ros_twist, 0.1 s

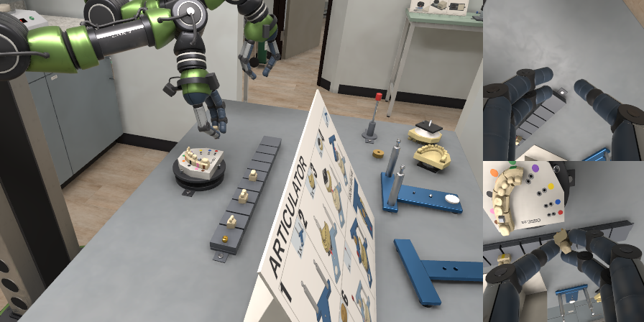R 521 51 116, 30 17 -94, -3 98 17, 4, tips 0 -13 145, 12 14 147, -12 4 145. L 547 327 164, 0 0 -100, 81 58 0, 23, tips 0 21 145, 12 -20 147, -12 -19 147. Base. Camera 773 -628 500, -23 81 -54, 96 28 2

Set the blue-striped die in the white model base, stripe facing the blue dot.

right_twist: {linear: {x: -0.027, y: -0.017, z: -0.056}, angular: {x: 0.08, y: 0.03, z: -0.28}}
right_gripper: {position: 0.000}
right_thumb: {thumb_x: 0.000, thumb_y: 0.000, thumb_z: 0.000}
right_index: {index_x: 0.000, index_y: 0.000, index_z: 0.000}
right_middle: {middle_x: 0.000, middle_y: 0.000, middle_z: 0.000}
left_twist: {linear: {x: 0.000, y: 0.000, z: 0.000}, angular: {x: 0.00, y: 0.00, z: 0.00}}
left_gripper: {position: 0.023}
left_thumb: {thumb_x: 0.000, thumb_y: 0.000, thumb_z: 0.000}
left_index: {index_x: 0.000, index_y: 0.000, index_z: 0.000}
left_middle: {middle_x: 0.000, middle_y: 0.000, middle_z: 0.000}
cmd_vel: {linear: {x: 0.000, y: 0.000}, angular: {z: 0.00}}
